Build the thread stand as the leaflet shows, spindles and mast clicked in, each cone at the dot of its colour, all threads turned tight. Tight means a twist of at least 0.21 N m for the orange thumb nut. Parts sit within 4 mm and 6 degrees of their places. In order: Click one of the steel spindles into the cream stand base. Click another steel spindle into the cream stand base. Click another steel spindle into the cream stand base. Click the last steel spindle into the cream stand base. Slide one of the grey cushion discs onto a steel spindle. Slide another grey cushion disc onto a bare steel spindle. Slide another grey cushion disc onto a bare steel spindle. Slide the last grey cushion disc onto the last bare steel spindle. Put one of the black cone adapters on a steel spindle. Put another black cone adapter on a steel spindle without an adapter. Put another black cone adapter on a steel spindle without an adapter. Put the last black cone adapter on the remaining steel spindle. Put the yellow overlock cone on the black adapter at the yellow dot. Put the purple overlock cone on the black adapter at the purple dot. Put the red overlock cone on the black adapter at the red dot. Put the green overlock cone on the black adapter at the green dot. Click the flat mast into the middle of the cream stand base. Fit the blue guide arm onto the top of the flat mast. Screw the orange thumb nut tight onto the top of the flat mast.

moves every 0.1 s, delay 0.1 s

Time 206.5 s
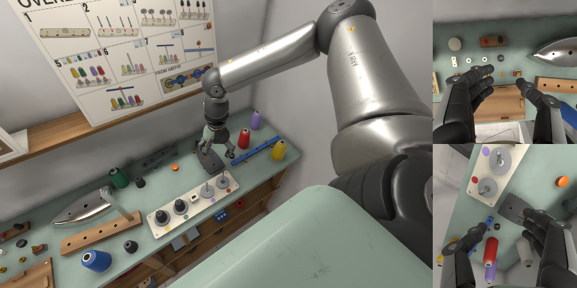C551 R502650361501600503406500535065t500458645i523540647m500540646r477539647e563537351 L341650279487595527591500541039t500529645i523472646m500472646r477472647e364551192

R485502478e490514504 Le499497503
R479501466t500505500i500495500m500495500r500495500e481509504
R475500458t500505500i500495500m500495500r500496500e471503503
R476499453t500503500i500499500m500499500r500498500e468502502
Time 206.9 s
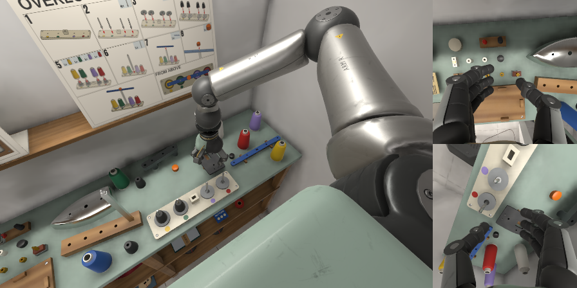C551 R494651350501600503406500535055t500463645i523535647m500535646r477534647e559541352 L341650279487595527591500542039t500529645i523472646m500472646r477472647e364551192

R479496452t500507499i500497500m500497500r500496499e469501501
R482496450499501501500t500501500i500499500m500500501r500499500e470502500
R483497451498503501500t500504500i500497500m500498500r500497500e469503499
R483497451496504502500t500499500i500499500m500499500r500501500e469506497
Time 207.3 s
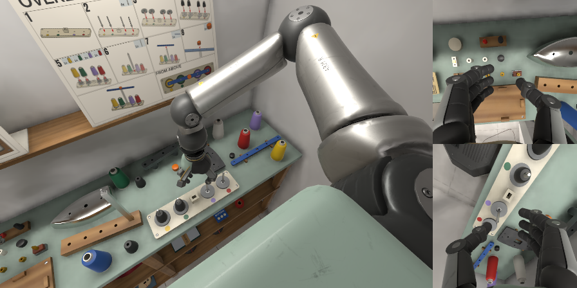C551 R486649329500600502407500536049t500467645i523532647m500533647r477532647e546541353 L341650279487595527591500542039t500529645i523472646m500472646r477472647e364551192

R481498453496505502500e470507497
R479501454495506502500r500501500e469510496
R477503456494507503500e469510494
R472506459494508503500
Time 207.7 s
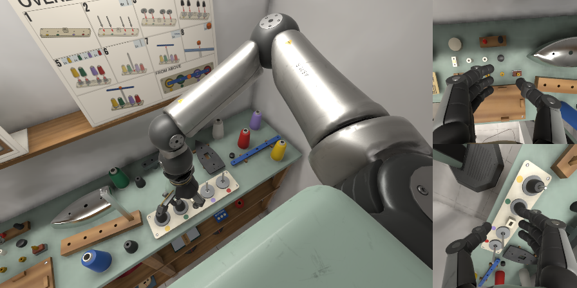C551 R476649309498600496410500544048t500466645i523532647m500532647r477532647e532544352 L341650279487595527591500542039t500529645i523472646m500472646r477472647e364551192

R466509464494508503500
R461512471494508504500
R459514477495508504500
R456516482495508504500e472520487
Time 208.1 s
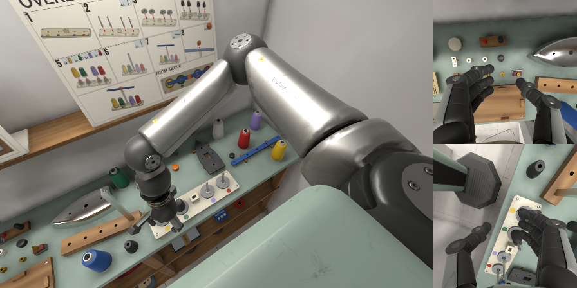C551 R461654295493599488416500554048t500466645i523532647m500532647r477532647e518551348 L341650279487595527591500542039t500529645i523472646m500472646r477472647e364551192

R455517485495508504500e474520486
R455518488496507505500e476521485
R457518490497506504500e477520484
R465518493498505503500e479518484
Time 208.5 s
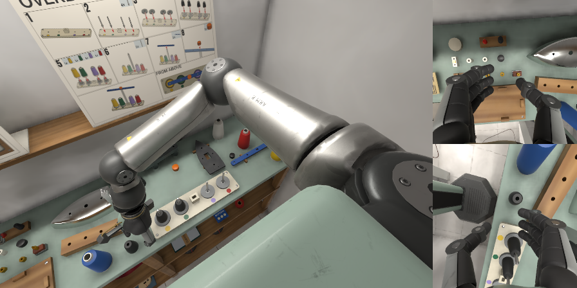C551 R441662288486598483423500563048t500466645i523532647m500532647r477532647e507560342 L341650279487595527591500542039t500529645i523472646m500472646r477472647e364551192

R474515495498504503500e488520488
R487510498e497518494
R496506500e501515497
hold
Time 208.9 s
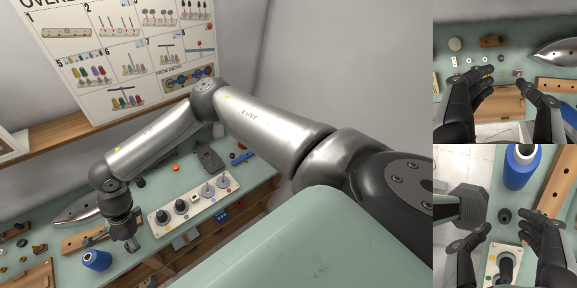C551 R431668286483597481426500567048t500466645i523532647m500532647r477532647e501570336 L341650279487595527591500541039t500529645i523472646m500472646r477472647e365551192

hold
hold
hold
hold
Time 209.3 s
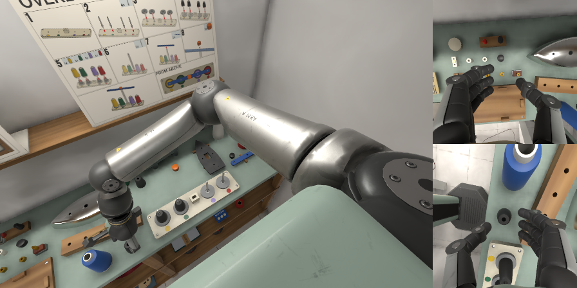C551 R430668286483597481426500567048t500466645i523532647m500532647r477532647e501570336 L341650279487595527591500541039t500529645i523472646m500472646r477472647e364551192

hold
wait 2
R500506498
R499512496t500501500i500498500m500498500r500498500
R500514496t500505500i500495500m500495500r500495500
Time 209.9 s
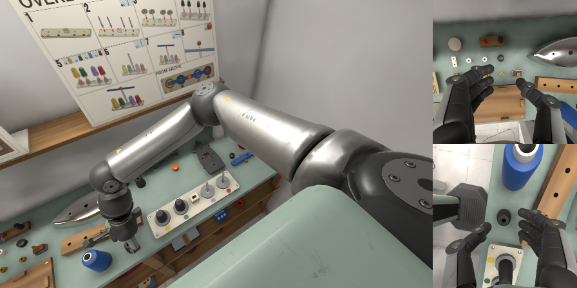C551 R430670286483597481426500567048t500466645i523531647m500532647r477532647e501571336 L341650279487595527591500541039t500529645i523472646m500472646r477472647e364551192

R500513497t500508500i500491500m500492500r500492500
R501513498t500511500i500489500m500489500r500490500
R501511499i500497500m500493500r500493500
R502506500t500504499i500498499m500498499r500498499
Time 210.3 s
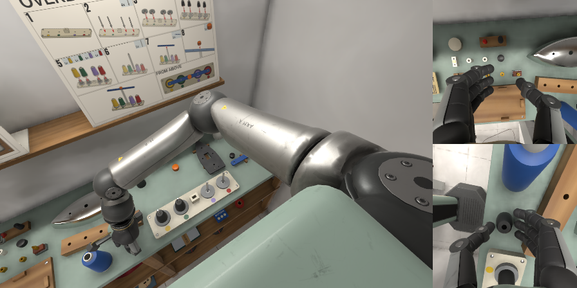C551 R430676285483597481426500567031t500474645i523522647m500523647r477523647e500575334 L341650279487595527591500542039t500529645i523472646m500472646r477472647e364551192

Rt500499500i500498500m500499500r500499500
Rt500499500i500495500m500499500r500496500
Rm500501500
Rt500501500i500501500m500499500r500501500
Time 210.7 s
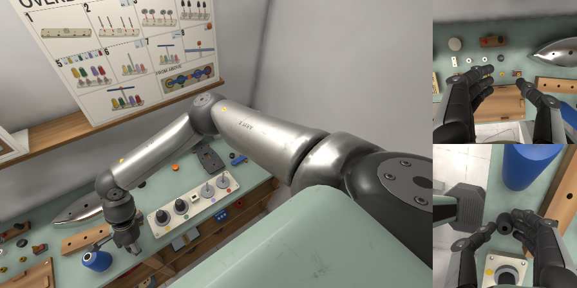C551 R430677285483597481426500567030t500475645i523519647m500523647r477520646e500576334 L341650279487595527591500541039t500529645i523472646m500472646r477472647e364551192

Rt500505499i500500499m500497499r500500499
Rt500508498i500498499m500495499r500499499
Rt500509497m500495499r500497499
Ri500497499m500493498r500497499
Rt500507498i500497499m500492498
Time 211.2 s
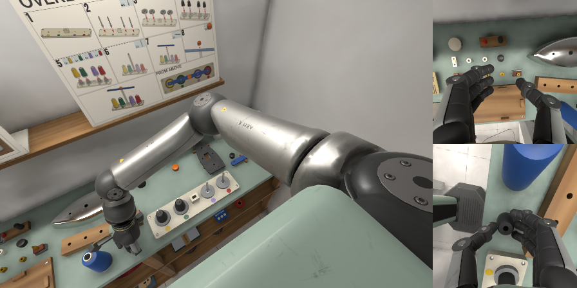C551 R430677285483597481426500567027t500478644i523517646m500523647r477518645e500576334 L341650279487595527591500541039t500529645i523472646m500472646r477472647e364551192

Rr500498500
hold
Rm500491498
hold
R501498499
R501492499
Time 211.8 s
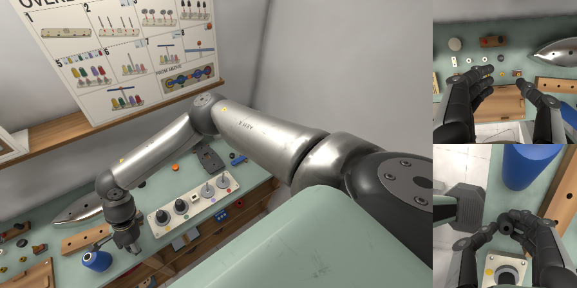C551 R430677285483597481426500567027t500479644i523515645m500524647r477516645e500576334 L341650279487595527591500541039t500529645i523472646m500472646r477472647e364551192

R502484499
R509473500500500501500e506483510
R516464501500499503500e513476516
R523459509501499505500e527476523
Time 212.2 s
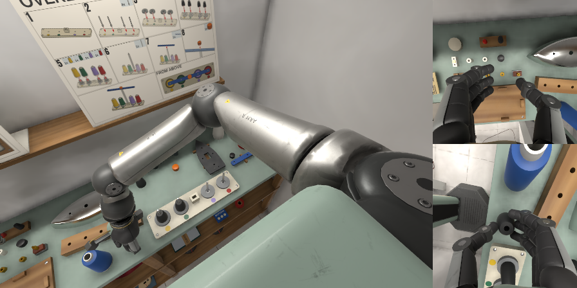C551 R432668285482596481425499567027t500479644i523515645m500524647r477516645e502572336 L341650279487595527591500541039t500529645i523472646m500472646r477472647e365551192

R528460518502499507500e539479526
R529463528502498509500e548479526
R526468535502498509500e554481524
R523472539501498509500e557485519
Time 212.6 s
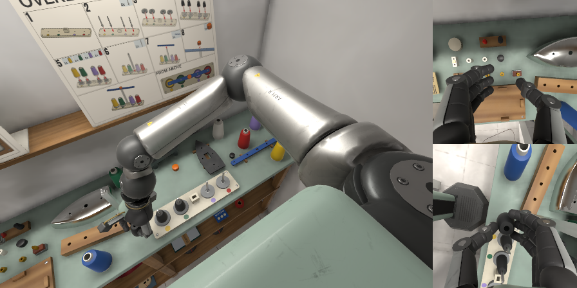C551 R444650297469594484425486564027t500479644i523515645m500524647r477516645e524560349 L341650279487595527591500541039t500529645i523472646m500472646r477472647e364551192

R522475541501498508500e557486514
R522477544502498506500e553486509
R524479545502498503500e548486505
R526481545501498500500e540485502
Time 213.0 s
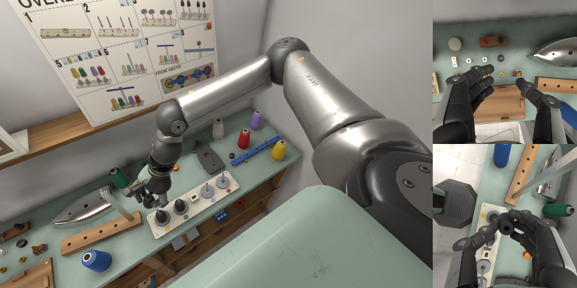C551 R451641313461591485425478562027t500479644i523515645m500524647r477516645e542555353 L341650279487595527591500541039t500529645i523472646m500472646r477472647e364551192

R528485542500498497500t500506499m500490497e533485500
R534489540499499495500e531485498
R540494534499499493500
R546501525499498491500
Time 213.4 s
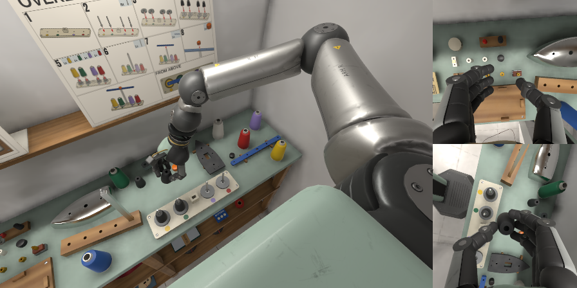C551 R465636331466593484422482560027t500479644i523515645m500524647r477516645e558549353 L341650279487595527591500541039t500529645i523472646m500472646r477472647e364551192

R549508514499498490500
R550515505499499491500
R548521498500499492500
R538525495500499495500e516508495
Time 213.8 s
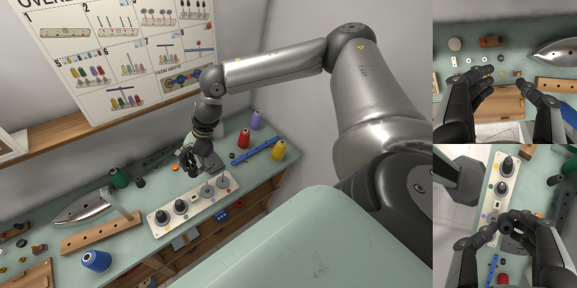C551 R485640337478596482419493559027t500479644i523515645m500524647r477516645e570548351 L341650279487595527591500541039t500529645i523472646m500472646r477472647e364551192

R526524495500500497500e510508497
R513516496e503505499
R505508498500500499500i500499500m500489497r500499500
R501503500
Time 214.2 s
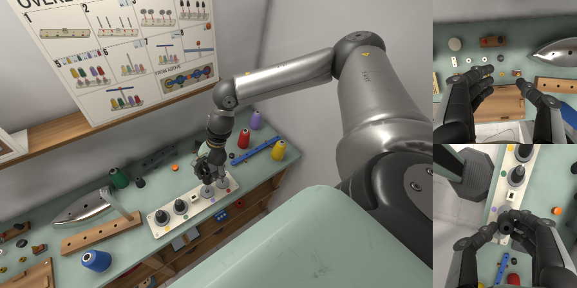C551 R494650335482597482419496558027t500479644i523515645m500524647r477516645e575551350 L341650279487595527591500542039t500529645i523472646m500472646r477472647e364551192

hold
R501499499
hold
hold
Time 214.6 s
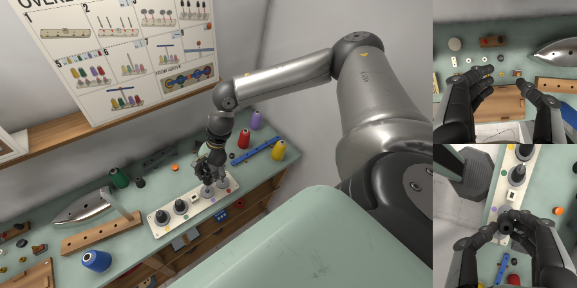C551 R494650335483597482419497558027t500479645i523514645m500524647r477515645e575551350 L341650279487595527591500541039t500529645i523472646m500472646r477472647e364551192

hold
R499503500499500501500
R497507499499500502500
R498510499
R500511499
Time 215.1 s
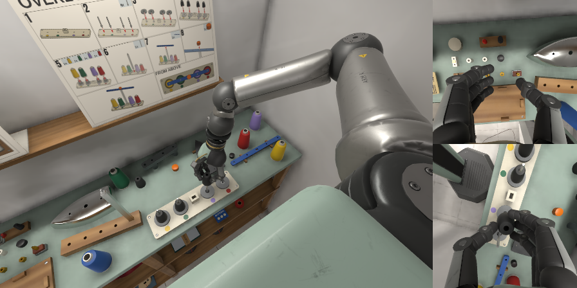C551 R494651335482596481419496558027t500479645i523514645m500524647r477515645e575552350 L341650279487595527591500542039t500529645i523472646m500472646r477472647e364551192

R501513499
R501515499
R501517499
R501519499
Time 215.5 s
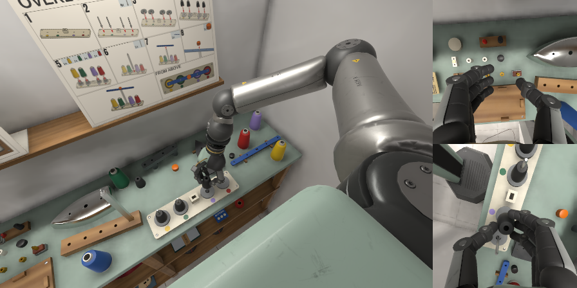C551 R493657335481596481419496558027t500479645i523514645m500524647r477515645e574555350 L341650279487595527591500541039t500529645i523472646m500472646r477472647e364551192

R502520500
R502519500
R501516499
R501512499
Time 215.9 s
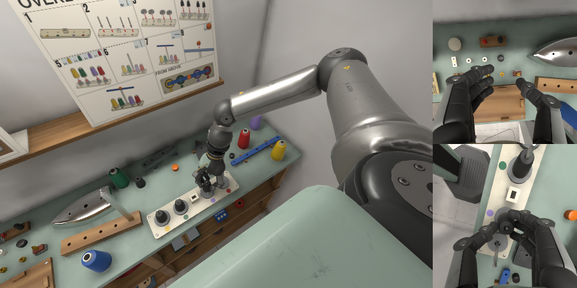C551 R493666335481596481419496558027t500479645i523514645m500524647r477515645e572560350 L341650279487595527591500541039t500529645i523472646m500472646r477472647e364551192

R501510499
R501508499
R501504499
hold
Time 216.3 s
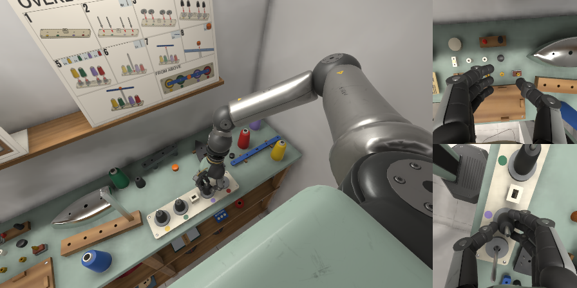C551 R493671335481596481419496559027t500479644i523514645m500524647r477515645e571563350 L341650279487595527591500541039t500529645i523472646m500472646r477472647e364551192

hold
Rt500503499m500494499
R501498500t500499500m500499500
Ri500501500m500501500r500501500
Rt500499500
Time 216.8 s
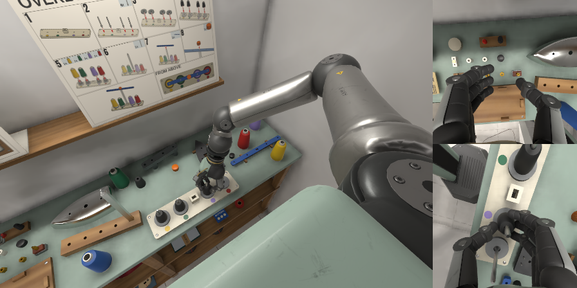C551 R493671335481596481419496558029t500478645i523514645m500524647r477515645e571563350 L341650279487595527591500542039t500529645i523472646m500472646r477472647e364551192

Rt500499500i500502500m500501500r500502500
R501498499t500501500i500501500m500499500r500501500e498497501
R501489499t500497500i500504500m500503500r500504500e500493501
R501480499500499500500t500493500i500510501m500506500r500509501e502489501
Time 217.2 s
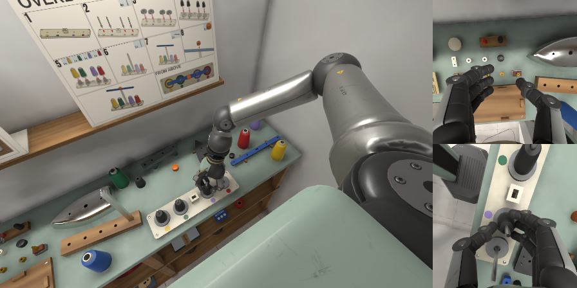C551 R493670335481596481419496558030t500478645i523516645m500526647r477516645e571562350 L341650279487595527591500542039t500529645i523472646m500472646r477472647e364551192

R501479500500494500500t500490500i500514501m500509499r500513501e500489501
R500482500500487500500t500491500i500512501r500512501e495490502
R500485500500483500500i500508501m500503499e488489504
R500488499500482499500m500499500
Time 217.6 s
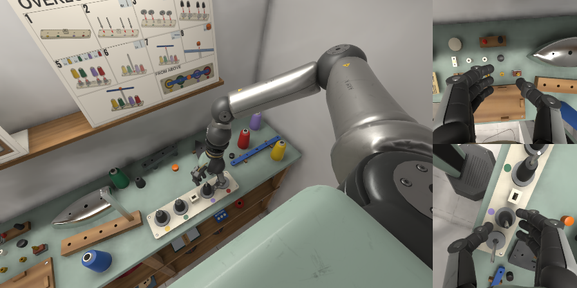C551 R493662335483596479412495548047t500469645i523529646m500534647r477529646e571558351 L341650279487595527591500542039t500529645i523472646m500472646r477472647e364551192

R499489499500482499500r500502500
R500489498499481500500i500501500
R500489498499481500500i500501500
R500490498500481500500
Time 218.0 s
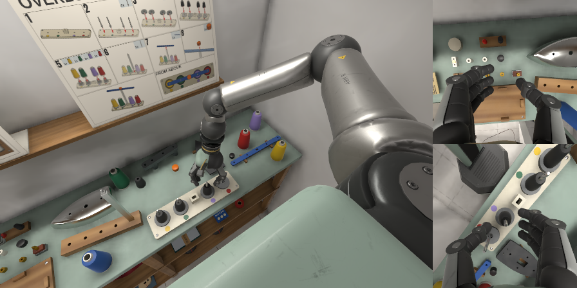C551 R493657334490596474402496521048t500467645i523531646m500532647r477532646e567554352 L341651279487595527591500541039t500529645i523472646m500472646r477472647e364551192

R499490499501481499500
R499491498500482499500
R499491498500482500500
R499491498500481500500e483488502
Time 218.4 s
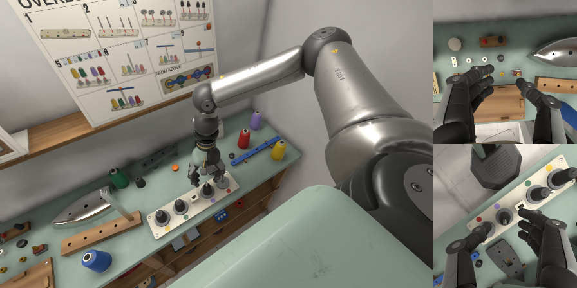C551 R492653334498596473400496493048t500467645i523532646m500532647r477532646e561550353 L341650279487595527591500542039t500529645i523472646m500472646r477472647e364551192

R499492498500481499500
R498492498500481499500
R497492498500482500500
R497492499500482500500
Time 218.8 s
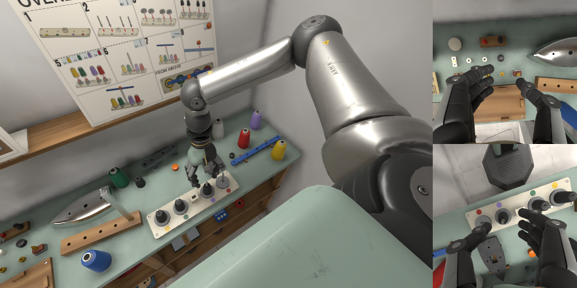C551 R492649333506596474406497466048t500467645i523532646m500532647r477532646e553545353 L341650279487595527591500541039t500529645i523472646m500472646r477472647e364551192

R497492499500481500500
R498493498500481500500
R498493498500482500500
R497493498501481499500
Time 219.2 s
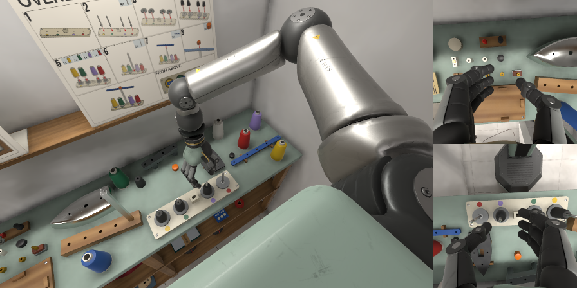C551 R490646333513596477420496441048t500467645i523532646m500532647r477532646e547542353 L341650279487595527591500542039t500529645i523472646m500472646r477472647e364551192

R496493498501481499500e477489497
R496494498500482500500e479489496
R496494498500482500500e481491496
R496495499500481500500
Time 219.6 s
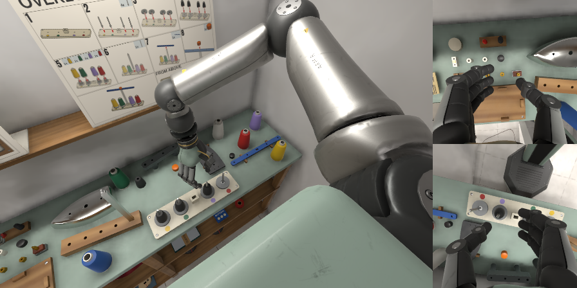C551 R488644332520596483442497419048t500467645i523532646m500532647r477532646e537537352 L341650279487595527591500541039t500529645i523472646m500472646r477472647e364551192

R495495499500481500500
R495495499500481500500
R495495499501481500500
R495496499501481500500
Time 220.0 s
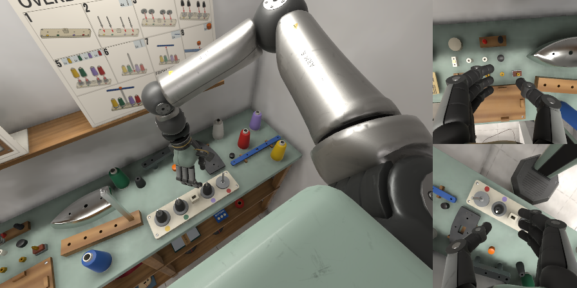C551 R485642332524596489468498405048t500467645i523532646m500532647r477532646e530534350 L341650279487595527591500542039t500529645i523472646m500472646r477472647e364551192

R495496498500482500500
R494496499500482500500
R495497500500481500500
R495497500501481500500
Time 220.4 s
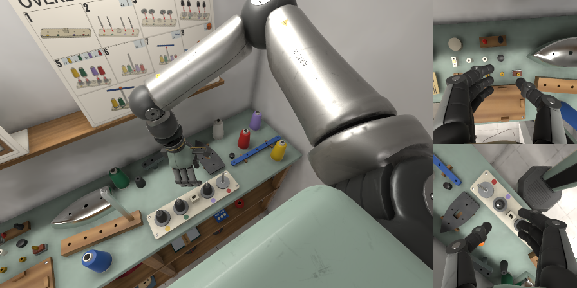C551 R483641332526596496491498400048t500467645i523532646m500532647r477532646e526532348 L341650279487595527591500542039t500529645i523472646m500472646r477472647e364551192

R494497499501481500500e485492493
R494498499500482500500e486492493
R494498499500482500500
R495498499500481500500
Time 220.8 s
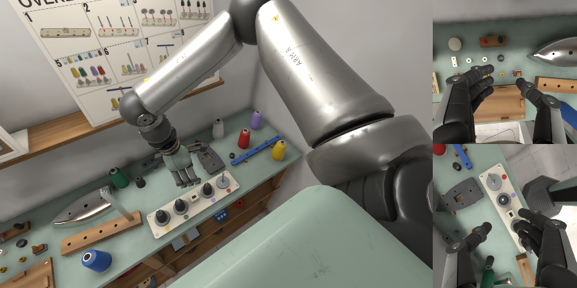C551 R480640332526596503519498402048t500467645i523532646m500532647r477532646e520529346 L341650279487595527591500541039t500529645i523472646m500472646r477472647e364551192

R495499500500481500500
R495499500500482501500
R494499500501482501500
R494499500501481500500
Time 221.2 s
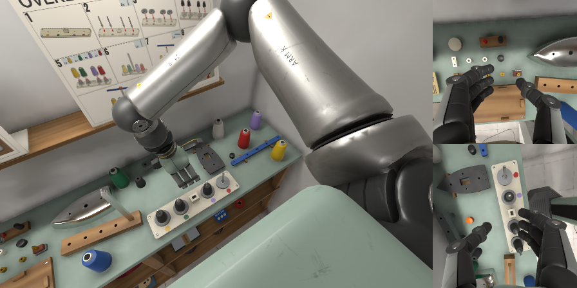C551 R476640332523597512549499413048t500467645i523532646m500532647r477532646e516526343 L341650279487595527591500542039t500529645i523472646m500472646r477472647e364551192

R494499500500481500500
R494500500500481500500
R494500500500482500500
R494500501500481500500e493496495
